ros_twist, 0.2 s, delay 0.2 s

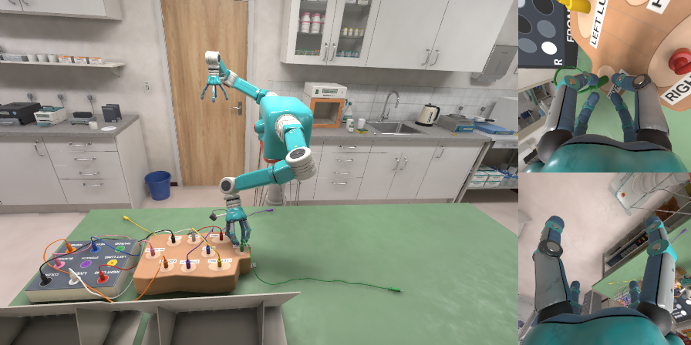R 399 -125 1343, -1 0 -100, 0 100 0, 126, tips 0 -73 123, 72 0 123, 0 72 123, -72 0 123. L 260 664 967, -16 59 -79, 88 -28 -39, 29, tips 0 22 124, 20 0 124, 0 -21 123, -22 0 123. Base. Camera 277 1350 1625, -10 -88 -47, -100 9 5

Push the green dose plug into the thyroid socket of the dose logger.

right_twist: {linear: {x: 0.000, y: 0.000, z: 0.000}, angular: {x: 0.00, y: 0.00, z: 0.00}}
right_gripper: {position: 0.126}
right_thumb: {thumb_x: 0.000, thumb_y: 0.000, thumb_z: 0.000}
right_index: {index_x: 0.000, index_y: 0.000, index_z: 0.000}
right_middle: {middle_x: 0.000, middle_y: 0.000, middle_z: 0.000}
right_ring: {ring_x: 0.000, ring_y: 0.000, ring_z: 0.000}
left_twist: {linear: {x: 0.018, y: -0.059, z: 0.170}, angular: {x: 0.00, y: 0.00, z: 0.00}}
left_gripper: {position: 0.027}
left_thumb: {thumb_x: 0.000, thumb_y: 0.000, thumb_z: 0.000}
left_index: {index_x: 0.000, index_y: 0.000, index_z: 0.000}
left_middle: {middle_x: 0.000, middle_y: 0.000, middle_z: 0.000}
left_ring: {ring_x: 0.000, ring_y: 0.000, ring_z: 0.000}
cmd_vel: {linear: {x: 0.000, y: 0.000}, angular: {z: 0.00}}
